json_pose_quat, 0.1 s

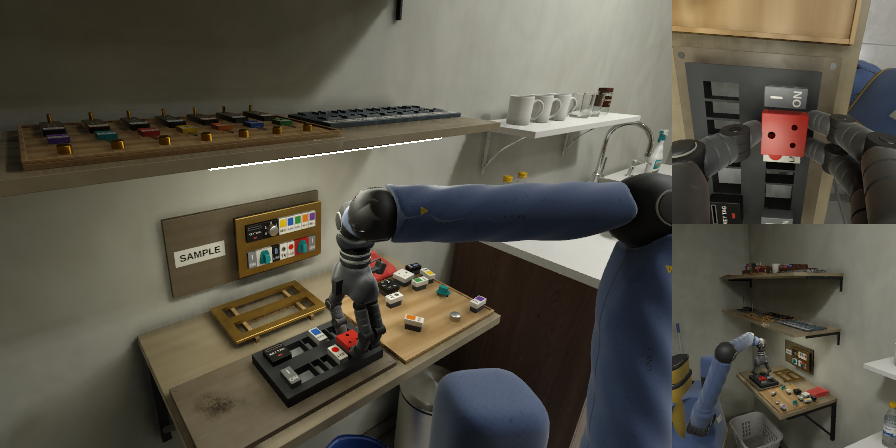R 460 72 69, 1 0 -100, -89 -46 -1, 39, tips 0 -31 176, 15 30 178, -15 30 178. Base. Camera -209 233 602, 91 -17 -38, -17 -98 2
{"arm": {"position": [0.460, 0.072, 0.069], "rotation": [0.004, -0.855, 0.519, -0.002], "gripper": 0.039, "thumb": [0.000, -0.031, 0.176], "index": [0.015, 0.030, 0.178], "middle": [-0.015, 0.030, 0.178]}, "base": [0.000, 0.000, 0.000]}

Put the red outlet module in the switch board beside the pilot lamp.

{"arm": {"position": [0.460, 0.072, 0.067], "rotation": [0.004, -0.857, 0.516, -0.001], "gripper": 0.024, "thumb": [0.000, -0.015, 0.171], "index": [0.015, 0.017, 0.174], "middle": [-0.015, 0.017, 0.174]}}
